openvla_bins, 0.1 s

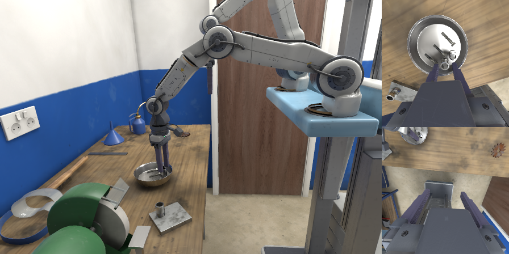R 81 -156 943, 5 95 32, 10 -32 94, 80. L -105 151 875, 5 95 32, 40 -31 86, 34. Camera 1379, -5 -95 -32

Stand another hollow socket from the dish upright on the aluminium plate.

128 128 128 128 128 128 255 128 129 128 128 128 128 109
